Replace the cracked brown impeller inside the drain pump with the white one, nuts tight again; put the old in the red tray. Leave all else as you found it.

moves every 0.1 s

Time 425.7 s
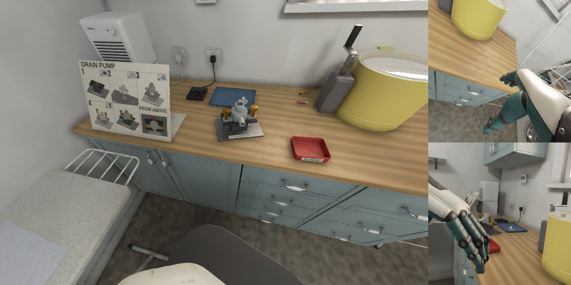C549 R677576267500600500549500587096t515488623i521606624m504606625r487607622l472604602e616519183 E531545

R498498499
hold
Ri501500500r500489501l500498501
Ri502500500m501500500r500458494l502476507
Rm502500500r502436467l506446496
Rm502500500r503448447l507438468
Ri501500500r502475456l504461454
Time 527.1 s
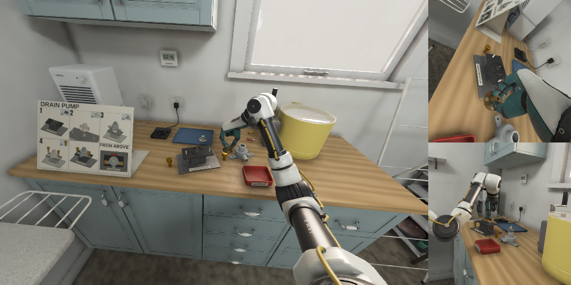C533 R529591386501600501405500532006t514535624i524557625m506556625r490542556l478542551e575591323 E468528

R554503480499480501500
R554503481500481500500
R552507481500481500500t502512496r500501499
R548514482500483500500
R538519486499486501500
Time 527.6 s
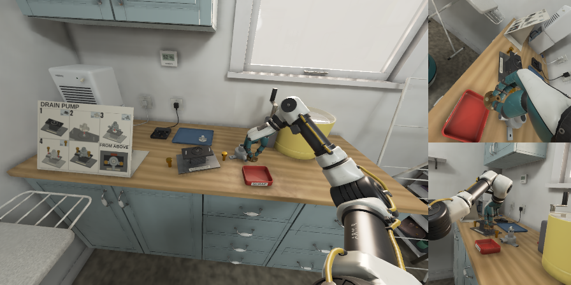C533 R554595378500600501400500501006t515535624i524557625m506556625r490543556l478542551e603574310 E468528

R524522490499491500500
R511518495
R504510497
R500502498500500500500
R499498498
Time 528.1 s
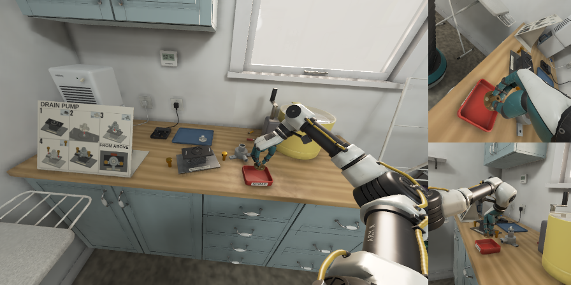C533 R561602376500600500400500493006t515535624i524557625m506556625r490543556l478542551e608567306 E468528

hold
R500500498
R499508499
R498517500
R498522500
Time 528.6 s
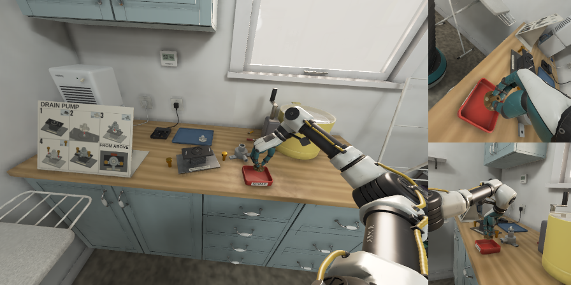C533 R560606376500600500400500493006t515535624i524557625m506556625r490543556l478542551e608568306 E468528

R499522500
R499518499
R499515498
R500514498
R500513498t501509497i498494498m500496498
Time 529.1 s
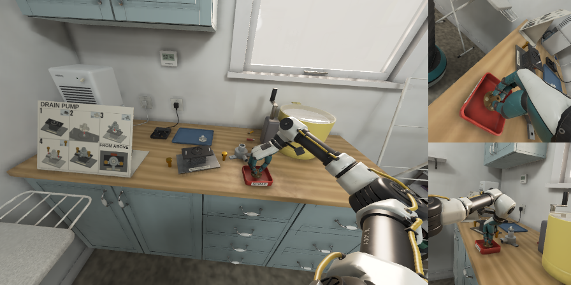C533 R560616376500600500400500493006t515535624i524557625m506556625r490543556l478542551e608572306 E468528

R500508498t500503499i499498499m500499499
Rt500499500i500501500m500501500
Rt500497500i501503500m500503500
Rt500495500i501505500m500505500
Rt500491500i500510500m500512500r500498504l501498502
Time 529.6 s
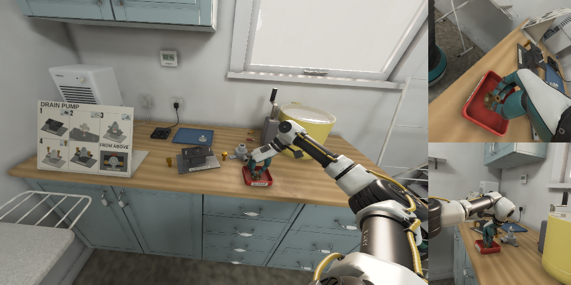C533 R560618376500600500400500493012t515532624i524560625m506558625r490543556l478542551e608572305 E468528

Rt500494500i500508500r500499504l501497503
Rm500507500r500498507l500499504
Rl500499503
Rm500500501r500500504
Rr500500502l500500502
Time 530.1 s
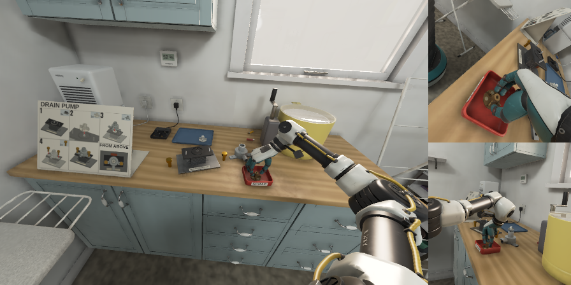C533 R560618376500600500400500493027t515526624i524568625m506568625r490541563l478539556e608572305 E468528

Rr500500502l500500502
Rr500500502
Rr500500502l501500502
R499493499
R499483499r500499501l501500502
